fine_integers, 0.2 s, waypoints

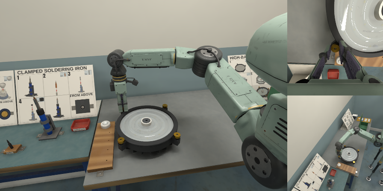R 685 354 99, 0 0 -100, -100 -3 0, 24. Base. Camera 51 324 493, 88 -11 -47, -14 -99 -4
68477,35444,9912,22576,-21809,59,2363,0,0,0

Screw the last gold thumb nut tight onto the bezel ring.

68482,35446,9912,22481,-21907,59,3863,4,1,1
